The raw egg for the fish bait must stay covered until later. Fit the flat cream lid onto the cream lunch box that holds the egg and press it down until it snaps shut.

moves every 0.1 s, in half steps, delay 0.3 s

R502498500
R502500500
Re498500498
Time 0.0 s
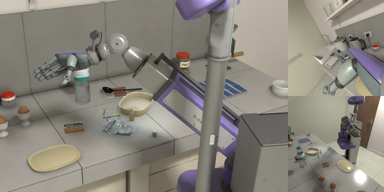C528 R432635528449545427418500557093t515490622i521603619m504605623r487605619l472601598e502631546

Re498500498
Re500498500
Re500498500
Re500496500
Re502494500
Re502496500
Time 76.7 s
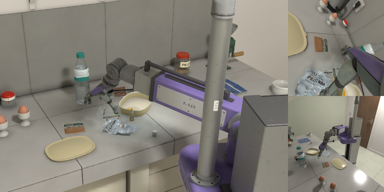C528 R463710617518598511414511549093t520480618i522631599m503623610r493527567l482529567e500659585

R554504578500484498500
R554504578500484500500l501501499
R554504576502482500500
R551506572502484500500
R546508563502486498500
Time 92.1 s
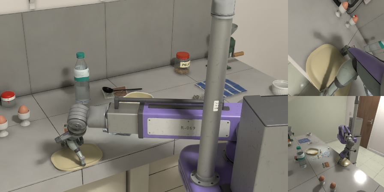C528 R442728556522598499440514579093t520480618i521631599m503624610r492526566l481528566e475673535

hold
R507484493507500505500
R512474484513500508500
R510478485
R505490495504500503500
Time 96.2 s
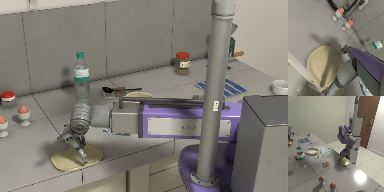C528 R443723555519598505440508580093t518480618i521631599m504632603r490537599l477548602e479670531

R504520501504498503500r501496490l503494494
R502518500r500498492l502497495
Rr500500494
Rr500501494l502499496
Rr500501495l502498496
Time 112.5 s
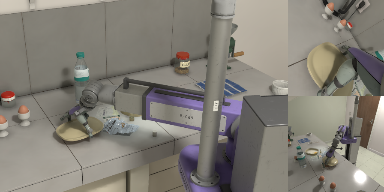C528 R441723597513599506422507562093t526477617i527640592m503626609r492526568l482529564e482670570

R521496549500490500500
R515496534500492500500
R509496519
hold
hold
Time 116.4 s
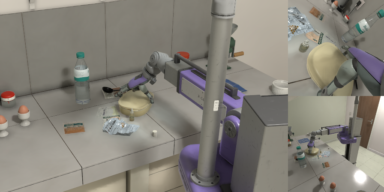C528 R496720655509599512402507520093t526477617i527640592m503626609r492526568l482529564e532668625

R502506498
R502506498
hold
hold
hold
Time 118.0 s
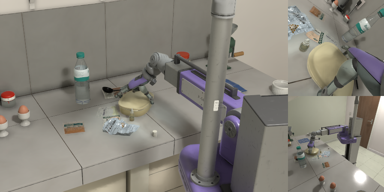C528 R497721655509599512402507520093t526477617i527640592m502626609r492526568l482529564e533669625

R502506498502500502500
R502504500
R502502498500500502500
hold
hold
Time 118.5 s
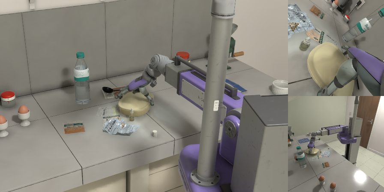C528 R497723655508599513402506520093t526477617i527640592m502626609r492526568l482529564e533670625

R502498500
hold
Rt489505501i500497504m500510494
Rt489507501m502508496
Rt490507501m502507496
Rt496503500m501503500
Rt499498500
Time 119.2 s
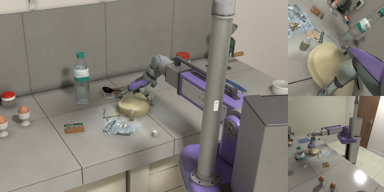C528 R497723655508599512402505520093t523478617i527640593m502629608r492526568l482529564e533671625

Rt500496500m499501501
Rt504496500i500500499m499501501
Rt505498500m500498503
Rt505500500i499500500m501497504
hold
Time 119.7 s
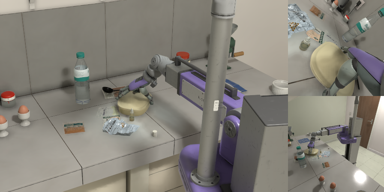C528 R497723655508599512402505520093t514481618i527637596m504637605r492526568l482529564e533671625

Rm501496504
Rm501496505
Rm501496505
hold
Rt498500500m500502499
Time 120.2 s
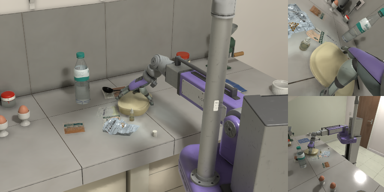C528 R497723655508599512402505520093t519480618i526637596m504635609r492526568l482529564e533671625

Rt495501500m500508494
Rt493502500m499511490
Rt498501500
Rt503500500m500501499
Rt505499500m500497503
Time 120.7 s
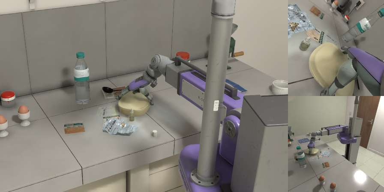C528 R497723655507599512402505520093t518480618i526637596m504636610r492526568l482529564e534671625

Rt504499500m500496504
hold
hold
hold
hold
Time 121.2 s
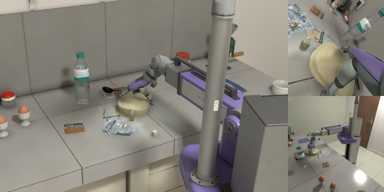C528 R497723655508599512402505520093t519480618i526637596m504641606r492526568l482529564e533671625

hold
hold
hold
hold
hold
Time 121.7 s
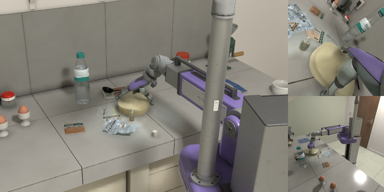C528 R497723655508599512402505520093t519480618i526637596m504640606r492526568l482529564e533671625

hold
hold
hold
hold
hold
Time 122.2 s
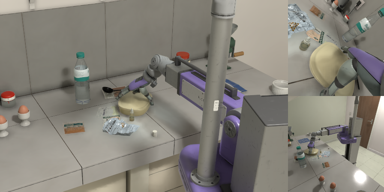C528 R497723655508599512402505520093t519480618i526637596m504640606r492526568l482529564e533671625

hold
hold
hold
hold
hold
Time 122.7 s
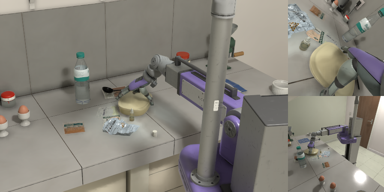C528 R497723655508599512402505520093t519480618i526637596m504640606r492526568l482529564e533671625

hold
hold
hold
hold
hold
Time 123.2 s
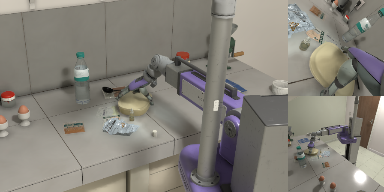C528 R497723655508599512402505520093t519480618i526637596m504640606r492526568l482529564e533671625

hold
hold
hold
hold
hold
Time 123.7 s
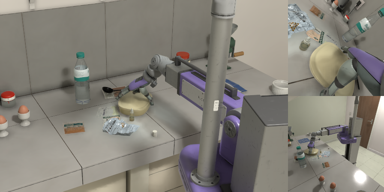C528 R497723655508599512402505520093t519480618i526637596m504640606r492526568l482529564e533671625

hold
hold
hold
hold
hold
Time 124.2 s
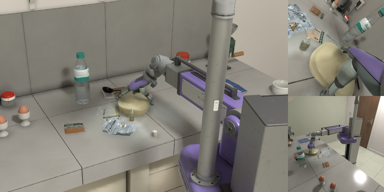C528 R497723655508599512402505520093t519480618i526637596m504640606r492526568l482529564e533671625

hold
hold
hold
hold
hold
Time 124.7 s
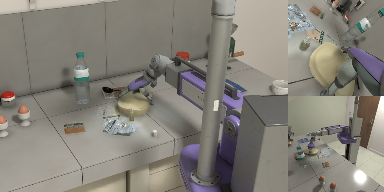C528 R497723655508599512402505520093t519480618i526637596m504640606r492526568l482529564e533671625

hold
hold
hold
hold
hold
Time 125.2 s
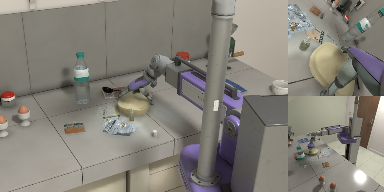C528 R497723655508599512402505520093t519480618i526637596m504640606r492526568l482529564e533671625

R502494498
R502482498501500496500
R502466498499500490500
R506444497499500480500
R513430496496500469500
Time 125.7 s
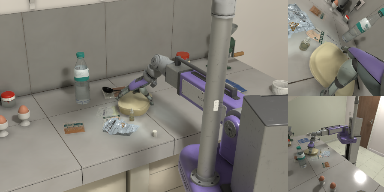C528 R497723655508599512402505520093t519480618i526637596m504640606r492526568l482529564e533671625

R523434493495500463500
R532450490493500461500
R540466485493500461500i501500500
R542474486495500461500
R538482485496500459500
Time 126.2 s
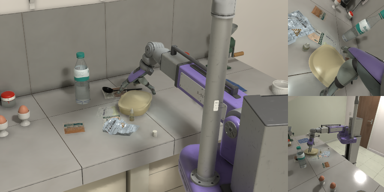C528 R500710654526596511405524520093t519480618i526637596m504640607r492526568l482529564e527657626

R530490488496500459500
R517496492494500459500
R507502495493500463500
R502508498495500475500
R500512498
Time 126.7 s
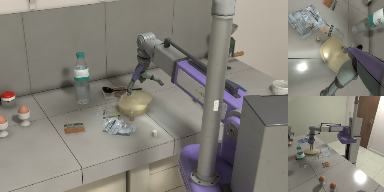C528 R509704651556582507418555518093t519480618i527637596m504640607r492526568l482529564e519650626

R502516498
R502518498
R502520500m501500500
R504524501m502501500
R504526503m504503498
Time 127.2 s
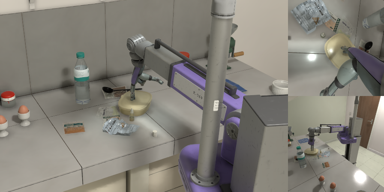C528 R510706650570571505429569516093t519480618i527637596m504640607r492526568l482529564e511653627

R506526503m505506496
R506528503m506509492
Rm507512489
R504528503m508507493
R497502504500500500500m508506494
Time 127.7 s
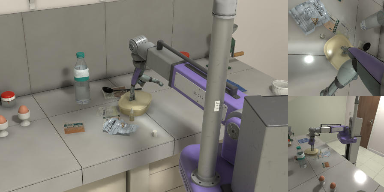C528 R510707650566575506425564517093t519480618i527637596m503636610r492526568l482529564e513654626

hold
hold
hold
Rm502501498
Rm504502497
